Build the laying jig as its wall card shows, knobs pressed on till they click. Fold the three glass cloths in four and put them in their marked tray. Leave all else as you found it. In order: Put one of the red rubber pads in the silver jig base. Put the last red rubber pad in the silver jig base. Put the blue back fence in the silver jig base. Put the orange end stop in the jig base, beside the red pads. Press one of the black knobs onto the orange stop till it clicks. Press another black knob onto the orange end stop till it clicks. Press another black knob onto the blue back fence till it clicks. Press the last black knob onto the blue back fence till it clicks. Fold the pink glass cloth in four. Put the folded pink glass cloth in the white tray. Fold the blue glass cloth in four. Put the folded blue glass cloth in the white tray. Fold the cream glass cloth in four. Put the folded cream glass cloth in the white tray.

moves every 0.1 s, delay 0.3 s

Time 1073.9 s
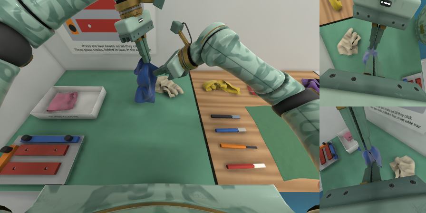C555 R496566338432563537547500588002e595561296 L488557341524596487453500412003e420525306 E500555

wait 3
R501501499
R502502499
R502504499
R503505498
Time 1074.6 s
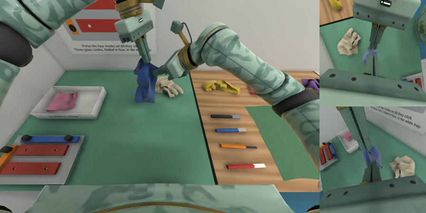C555 R496566338432563537547500588002e595561296 L488557341524596487453500412003e420525306 E500555

R503506498
R503506498
R503505497 L498498500
R503505497
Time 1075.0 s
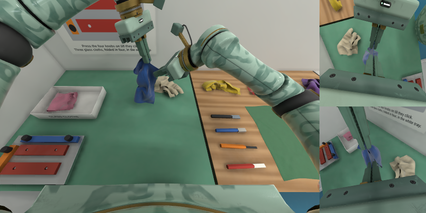C555 R496568338432563537547500588002e596561295 L489557341524596487453500412003e420525306 E500555

R502505498
R502504499
hold
hold
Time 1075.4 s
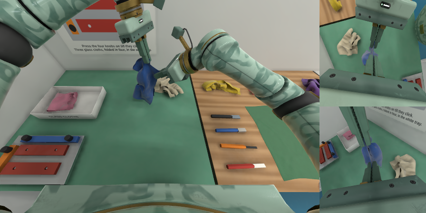C555 R497569337432563537547500588002e597563295 L489557341524596487452500412003e420525306 E500555

hold
hold
hold
hold
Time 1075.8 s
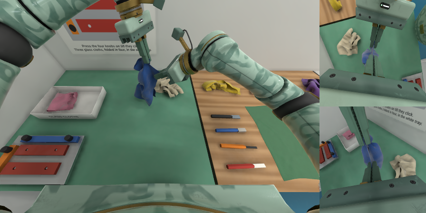C555 R497570337432563537547500588002e597563294 L489557341524596487452500412002e420525306 E500555

hold
hold
hold
hold
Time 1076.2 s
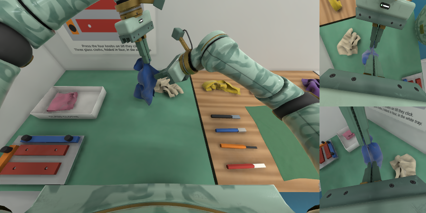C555 R497570337432563537547500588002e597563294 L489557341524596487452500412002e420525306 E500555

hold
hold
hold
hold
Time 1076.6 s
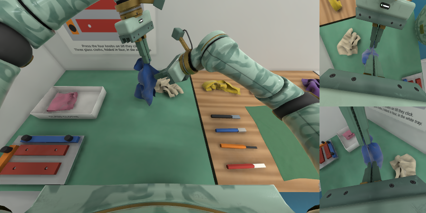C555 R497570337432563537547500588002e597563294 L489557341524596487452500412002e420525306 E500555

hold
hold
hold
hold
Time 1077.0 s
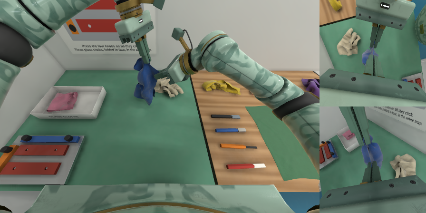C555 R497570337432563537547500588002e597563294 L489557341524596487452500412002e420525306 E500555

R501503499
R500504499
R499506500
R498507501
R497508501
R497509501
R497508500
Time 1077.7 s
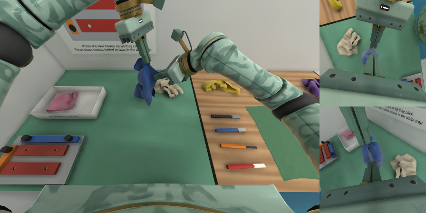C555 R496571337432563537547500588002e596564294 L489557341524596487452500412002e420525306 E500555

R498508500
R498508501
R497509501
R498508500
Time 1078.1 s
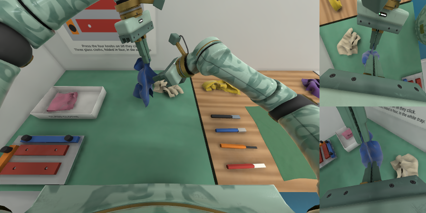C555 R495574338432563537547500588002e595565294 L488557341524596487452500412002e420525306 E500555

R499506500
hold
R499500500
hold
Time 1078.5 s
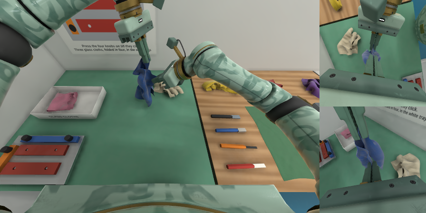C555 R494576338432563537548500588002e594567294 L488557341524596487453500412002e420524306 E500555

hold
R500499499
hold
hold
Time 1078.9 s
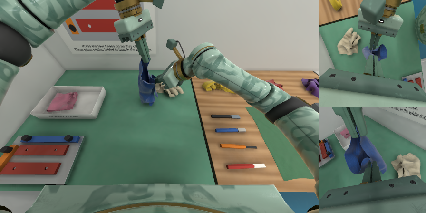C555 R493577339432564537548500588002e594567294 L488556341524596488453500412002e420524306 E500555

hold
hold
hold
hold
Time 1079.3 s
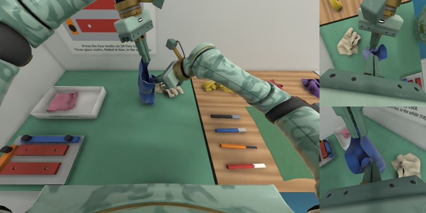C555 R493577338432564537548500588002e594567294 L488556341524596487453500412002e420524306 E500555

hold
R502499499 L498499499501496502500
R503498498499500499500 L497499499501492503500
R505497497 L495499499502488505500
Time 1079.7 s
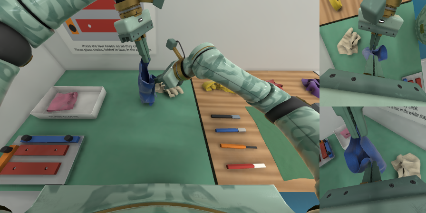C555 R493577338432564537548500588002e594567294 L488556341524596487453500412002e420524306 E500555

R506496496499499498500 L494500500502484507500
R508496496499499498500 L493499500502483507500
R508496496499499498500 L493499499502483506500
R507496496499499498500 L494500499501482505500
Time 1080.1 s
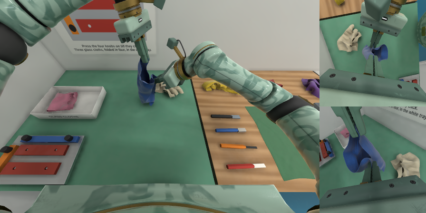C555 R494577338433565536548500588002e595566294 L487556341521597491462500408002e419523305 E500555

R507495496499499498500 L495499499500481504500
R508496496499500498500 L496499499499481503500
R508496496499500498500 L496499499499481502500
R507496497499499498500 L496500500499482502500
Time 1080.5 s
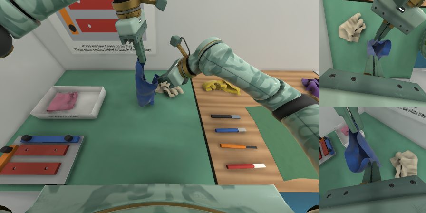C555 R498575336434567534546500589002e597564294 L484556341513599498487500401002e417518304 E500555

R507496497499499498500 L496499500499481502500
R508496497499499498500 L496499499499481503500
R507495496499499498500 L496499499499481503500
R507495496499499498500 L497500499499481503500
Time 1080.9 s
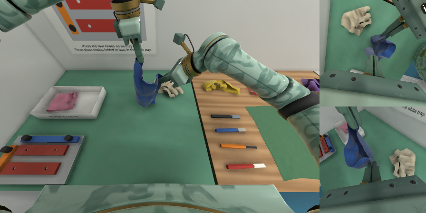C555 R501574335436569533546500589002e599561293 L482556341510600500515499401002e416514303 E500555

R507496496499500498500 L496499500499482502500
R507496496499500498500 L496499500499482502500
R506495496499499498500 L496499499499481502500
R506494496499499498500 L496500498499481503500
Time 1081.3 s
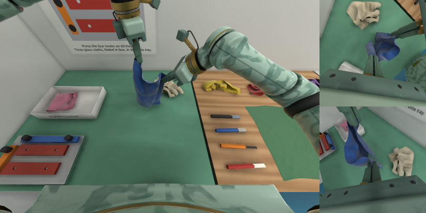C555 R504572334437572531545500589002e601559293 L481556341506600501542499409002e417510302 E500555

R507494497499499497500 L496499499499482503500
R506494497499499497500 L496499499499481502500
R506494497498498496500 L497499499500481501500
R506494497498497496500 L497500499500481501500
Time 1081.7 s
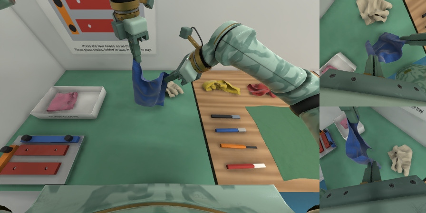C555 R507570332439574530544500590002e603556293 L479556341502600501565499424002e418506300 E500555

R505493497498497496500 L497499499500482501500
R505494496498498495500 L498499499500481500500
R505493496498498495500 L497499498500481500500
R505493497498497496500 L497500498500481500500
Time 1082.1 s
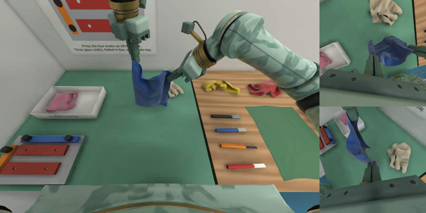C555 R510568331442577526542500591002e604552293 L478556341500600500583500444002e419503299 E500555

R505493497498497496500 L497500499500481500500
R505493497499498495500 L498499499500481500500
R504492497499498495500 L498499498500481500500
R504493497498497495500 L497499498500481500500
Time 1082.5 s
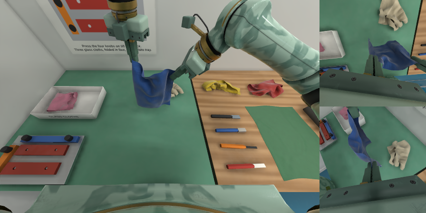C555 R512565330447582522539500592002e604547294 L477556340499600500595501469002e418500297 E500555

R504493497498497495500 L497500499500482500500
R504494498498497495500 L497500499500482500500
R503494498498497494500 L497499499500481500500
R503494497498497494500 L497499498500481500500
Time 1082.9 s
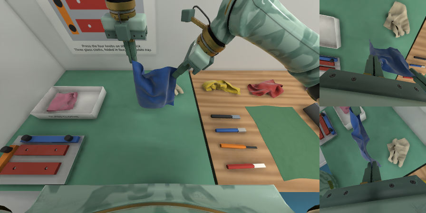C555 R514562329452586518535500594002e603542296 L475556340499600500600501497002e418497296 E500555

R503494497498497493500 L498499498500481500500e498498498
R503494498498496493500 L498499499500481500500e496502500
R503495498498496494500 L497500499500482500500
R502496498498497495500 L498500499500485500500
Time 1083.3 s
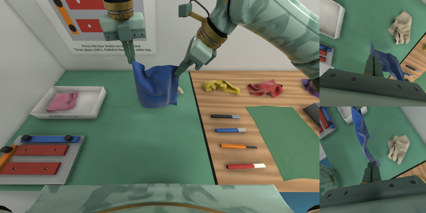C555 R515560328458590514531500595002e601537297 L474556340499600500597501524002e419494294 E500555

R502497499499498496500 L499499499500489500500
R501498499 L499499499500494500500
hold
hold
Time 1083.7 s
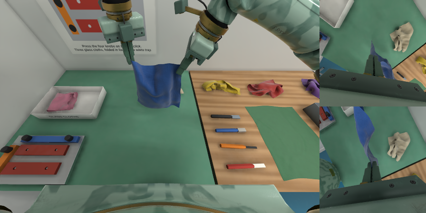C555 R516558328465593509527500596002e599532299 L473557340500600500588500548002e418494294 E500555

hold
hold
hold
hold
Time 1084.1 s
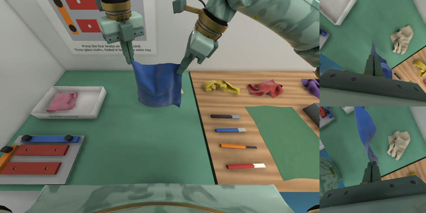C555 R517558328467594509526500597002e598531299 L473556340500600500585500553002e418494293 E500555

hold
hold
hold
hold
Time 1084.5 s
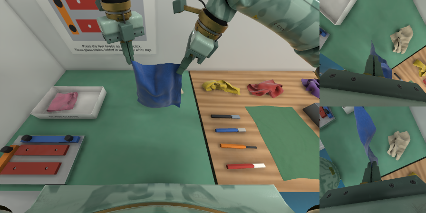C555 R517558328467594509526500597002e598531299 L473556340500600500585500553002e418494293 E500555

L499499499500497500500
R501500499 L498499499500495500500e497503501
R502500499 L497499500500492500500e495506502
R502500499 L496499500500489500500
R502500499 L495498500500488500500
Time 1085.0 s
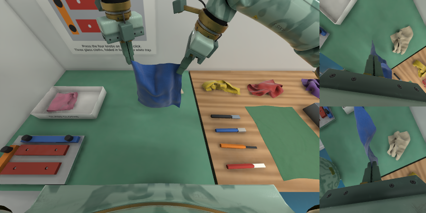C555 R517558328467594509526500597002e598531299 L473556340500600500584500554002e418494293 E500555

R503500498 L496498500501488500500
R503500498 L496499500500488500500e496501499
R502500498 L496498500500489500500e494505501
R501501499 L496499500500491500500e496504501
